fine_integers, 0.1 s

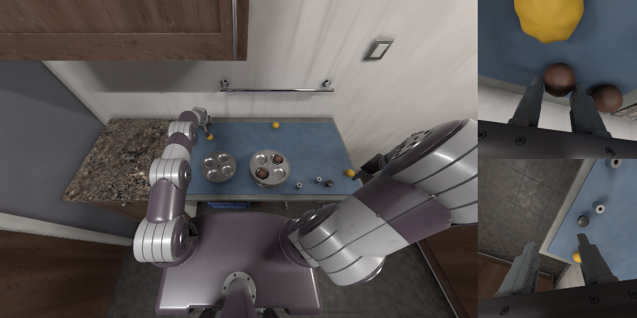R 242 -440 1133, 5 -7 -100, 81 59 0, 50. L 730 217 912, 49 10 -87, -20 98 0, 36. Base. Head 0 57. Camera 12 -1 1650, 54 0 -84, 0 -100 0
24232,-44043,113278,13847,27312,-631,4980,73038,21739,91211,-2661,26056,655,3569,0,0,0,19,10018

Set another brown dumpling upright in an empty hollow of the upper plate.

24245,-44028,113283,13845,27306,-629,4979,72971,21710,93387,-2661,26053,658,3483,0,1,1,45,10020
